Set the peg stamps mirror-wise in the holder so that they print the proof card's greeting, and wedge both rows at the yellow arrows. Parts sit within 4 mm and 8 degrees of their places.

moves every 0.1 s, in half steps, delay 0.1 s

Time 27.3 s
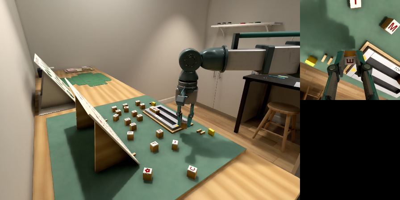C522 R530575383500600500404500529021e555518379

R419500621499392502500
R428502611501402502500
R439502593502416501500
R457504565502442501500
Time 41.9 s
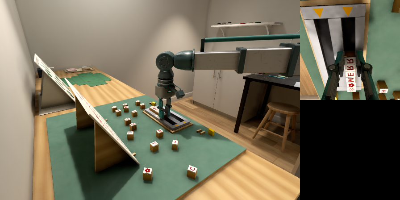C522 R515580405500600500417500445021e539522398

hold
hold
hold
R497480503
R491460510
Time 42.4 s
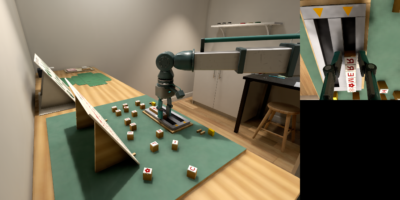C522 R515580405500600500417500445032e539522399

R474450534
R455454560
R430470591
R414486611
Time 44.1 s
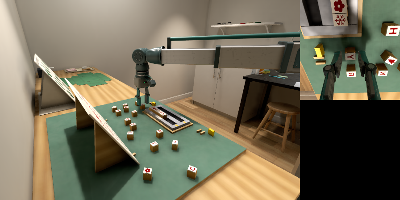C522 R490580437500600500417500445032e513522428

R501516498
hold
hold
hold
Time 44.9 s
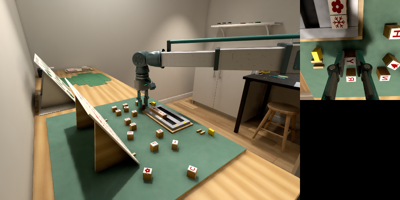C522 R490581437500600500417500445021e514523427

R541436447
R561428421
R576446403
R583468394
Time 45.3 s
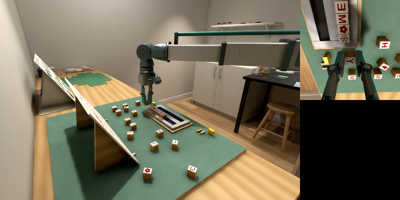C522 R497572428500600500417500445021e519516421

R584488390
R584496390
R575500400
R565504414
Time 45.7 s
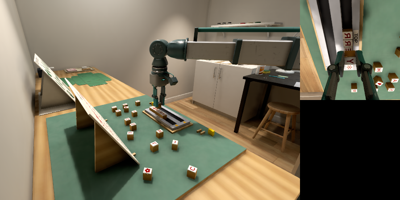C522 R513569408500600501417500445021e537513401

R545516442
R526530466
R510538486
R504538495
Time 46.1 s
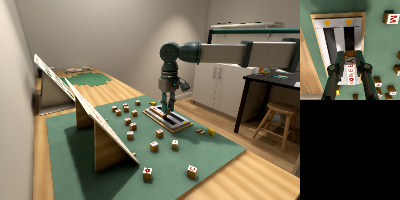C522 R519573400500600500417500445021e543516394

R502526499
hold
hold
hold
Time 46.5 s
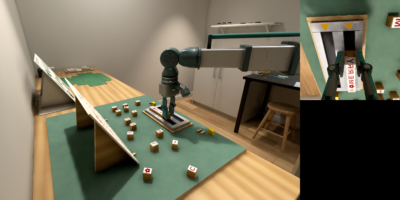C522 R519576400500600500417500445021e543519394

hold
R498502501
R496504505
R496506507
R496510507
R496512505
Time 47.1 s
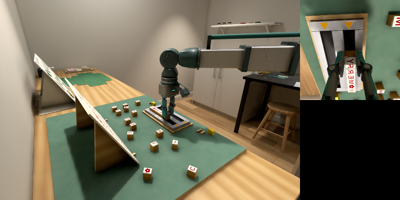C522 R518577401500600500417500445021e543520395

R497514503
R497514503
R499512502
R499508502500500500511
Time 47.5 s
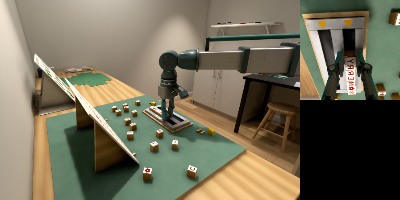C522 R518580401500600500417500445021e542522395

hold
hold
hold
hold
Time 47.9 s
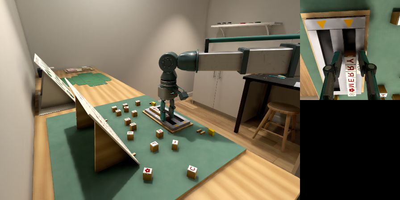C522 R518580402500600500417500445032e542522395

hold
R500480500
R499458498
R495440482500506500500
R490440462500512500500
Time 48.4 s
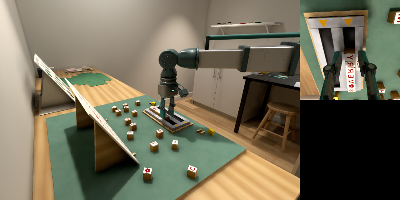C522 R518576401500600500417500445032e542520395

R479456424500522500500
R468476388500532500500
R461492361500542500500
R457498347500546500500
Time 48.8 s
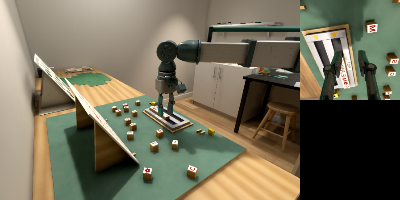C522 R513569385500600500409500459032e538513381

R456500341498548499500
R457500339498548499500
R457502339498548499500
R457504339500548500500
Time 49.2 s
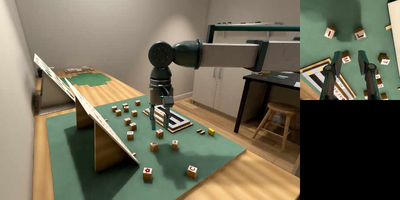C522 R507569362500600500402500482032e533513364

R458520343500546500500
R459536352499544502500
R468544381498536501500
R478540415498526501500
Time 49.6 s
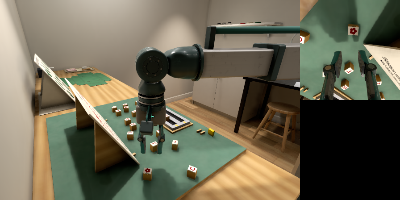C522 R500573336500600501400500508032e525515342

R488526453
hold
R498506493500502500500
hold
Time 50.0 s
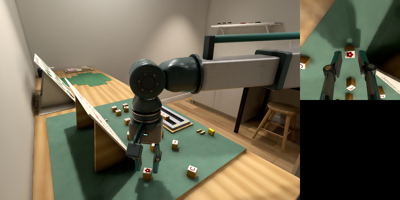C522 R498577328500600500401500517032e523520332

hold
hold
R502512501
R502524501
R500528500
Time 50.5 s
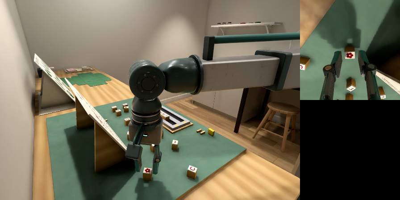C522 R498578328500600500401500517032e522520332

R500524500500500500480
R500516500
R500508500
hold
